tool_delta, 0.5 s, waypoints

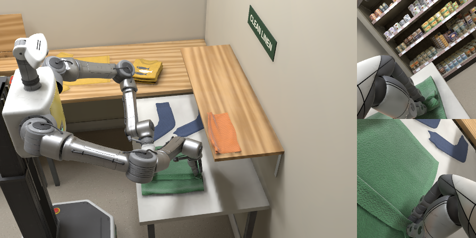R 84 1400 1259, 20 96 -21, -4 22 98, 0, tips 16 37 134, 22 54 135, 7 53 135, -11 55 132. L -148 1398 1238, 7 91 -42, -14 42 90, 1, tips 17 -40 135, 21 -56 136, 6 -58 136, -11 -55 132. Base. Camera 2194, 0 64 76, 100 0 0

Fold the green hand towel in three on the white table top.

R500504499500500500537t498487500i502523499m499524500r500521499 L500504500500500500536t498515499i504479499m500481500r500478500 B500500500
